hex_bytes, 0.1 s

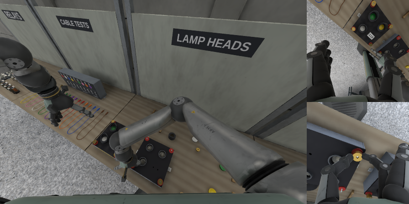R -130 719 153, 0 100 0, -100 0 2, 18, tips 0 -20 144, 23 95 136, 0 16 145, -23 97 134. L -382 412 286, 0 100 -1, 98 0 18, 126, tips 0 76 145, 23 -74 147, 0 -74 147, -23 -74 147. Base. Camera 802, 0 73 69, 100 0 0

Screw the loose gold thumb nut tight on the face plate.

8008008008027F78CDF8880080E8038007F480A8007ED7F98007E6816800800800800800800000800800800800800800800800800800800800800800800
